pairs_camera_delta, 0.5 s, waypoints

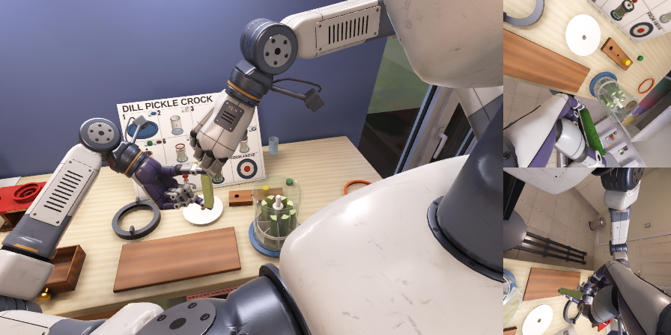R -63 -7 513, -28 46 84, -43 72 -54, 13, tips 15 27 124, 15 66 126, 7 44 74, -10 40 66, -21 39 59. L -97 46 573, 98 15 -14, 2 -74 -67, 66, tips 15 8 124, 15 -102 125, 6 -45 63, -10 -43 56, -22 -42 51. Base. Camera 621, -2 -78 -63

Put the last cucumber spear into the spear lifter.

R: position x=-1 y=+1 z=+2 grip=+1 thumb thumb_x=+0 thumb_y=+0 thumb_z=+0 index index_x=+0 index_y=+1 index_z=-1 middle middle_x=+0 middle_y=+0 middle_z=+0 little little_x=+0 little_y=+0 little_z=+0 | L: position x=+8 y=-6 z=-3 rotation rx=-2.5 ry=+0.2 rz=-3.3 grip=-15 thumb thumb_x=+0 thumb_y=-13 thumb_z=+2 index index_x=+0 index_y=+12 index_z=+3 middle middle_x=+0 middle_y=+0 middle_z=+0 ring ring_x=-1 ring_y=+0 ring_z=+0 little little_x=+0 little_y=+0 little_z=+0 | base forward=+0 left=+0 turn_left=+0.0
